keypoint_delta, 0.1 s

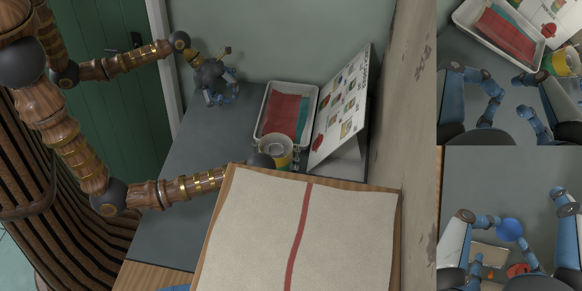R 50 1299 804, 0 100 0, 56 0 83, 55, tips 0 -38 174, 116 0 177, 0 37 174, -116 0 177. L -27 1249 1324, 62 74 -27, 65 -67 -36, 27, tips 0 19 172, 34 0 132, 0 -27 179, -34 0 132. Base. Camera 2155, -5 75 66, 100 6 0

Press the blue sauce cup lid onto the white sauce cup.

R507497529509499514492499489t500503499i500500500m500495498r500500500 L500500500503497498497503502t500500501i500500500m500500501r500500501 B500500500
